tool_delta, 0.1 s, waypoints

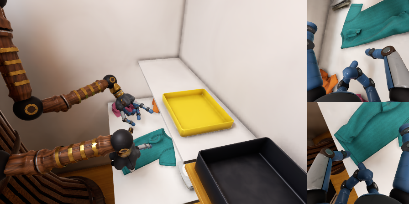R -112 746 503, -4 95 32, 59 28 -76, 37, tips 0 -45 179, 140 0 161, 0 12 179, 26 0 113. L -84 726 802, 56 77 -29, -45 0 -89, 38, tips 0 45 179, 139 0 161, 0 -13 179, 26 0 113. Camera 1615, 2 59 81, 100 -3 0

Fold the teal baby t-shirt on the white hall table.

R500510499500505477500t500500500i500500500m500499499r500500501 L524518520502501498499t500500500i500500499m500500500r499500500
